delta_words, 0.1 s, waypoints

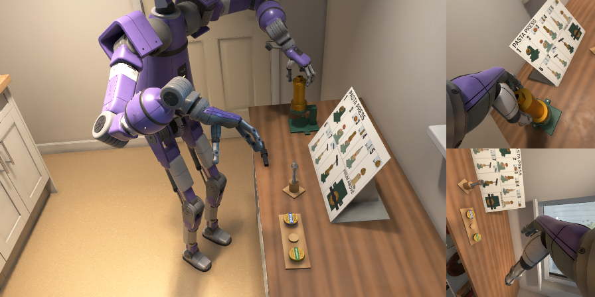R -24 643 806, 25 72 -65, 94 0 35, 96, tips 15 -12 123, 21 106 124, 4 106 125, -13 107 122. L 239 786 1433, 0 100 0, -86 0 52, 63, tips 15 -8 125, 24 -86 126, 6 -86 125, -10 -40 66. Base. Camera 1014, -6 61 79, 100 9 0

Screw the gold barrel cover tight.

R right 0 tipaway 0t500500500 L near 1 ccw 35 close 1t500500500i500499500m500500500r500500499
